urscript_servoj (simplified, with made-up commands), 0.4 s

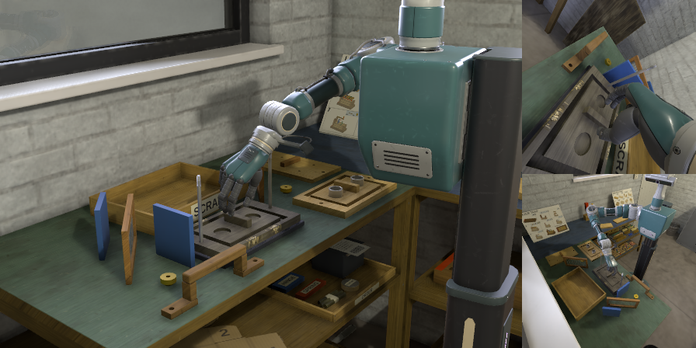R joints 85 51 -108 117 74 -30 -19, 464 -35 931, 25 2 -97, 10 99 4, 49, tips 15 15 124, 24 79 125, 6 79 126, -10 40 66, -22 39 59. Torso joints 748. Base. Camera -316 1100 1486, 50 -80 -33, -85 -53 -1
servoj([1.4897, 0.8881, -1.8926, 2.0430, 1.2957, -0.5273, -0.3252])
rq_move(126)
set_thumb([0.015, 0.015, 0.124])
set_index([0.024, 0.079, 0.125])
set_middle([0.006, 0.079, 0.126])
set_ring([-0.010, 0.040, 0.066])
set_little([-0.022, 0.039, 0.059])
set_torso([0.748])
set_base([0.000, 0.000, 0.0000])

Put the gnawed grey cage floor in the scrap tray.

servoj([1.4331, 0.8787, -1.9036, 2.0096, 1.2474, -0.4904, -0.3284])
rq_move(167)
set_thumb([0.015, 0.023, 0.124])
set_index([0.024, 0.069, 0.126])
set_middle([0.006, 0.070, 0.125])
set_little([-0.021, 0.039, 0.059])
set_base([0.000, 0.000, -0.0002])
